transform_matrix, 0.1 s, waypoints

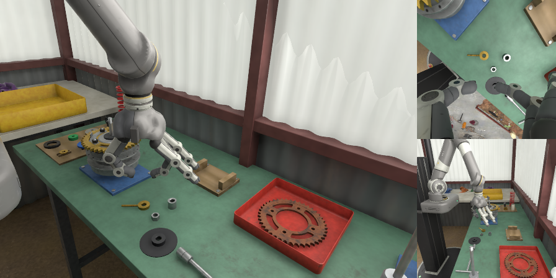R 403 -71 869, 0 0 -100, 78 -62 0, 35, tips 0 -31 158, 30 125 157, 0 28 160, -30 125 157. Base. Camera 140 -581 1243, 61 66 -44, 75 -66 5
matrix: 0.621 0.783 -0.003 0.403 0.783 -0.621 0.002 -0.071 -0.001 -0.004 -1.000 0.869; gripper: 0.035; thumb: 0.000 -0.031 0.158; index: 0.030 0.125 0.157; middle: 0.000 0.028 0.160; ring: -0.030 0.125 0.157
base: 0.000 0.000 0.000

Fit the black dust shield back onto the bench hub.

matrix: 0.568 0.823 -0.001 0.388 0.823 -0.568 -0.004 -0.146 -0.004 0.002 -1.000 0.833; index: 0.030 0.124 0.157; middle: 0.000 0.028 0.161
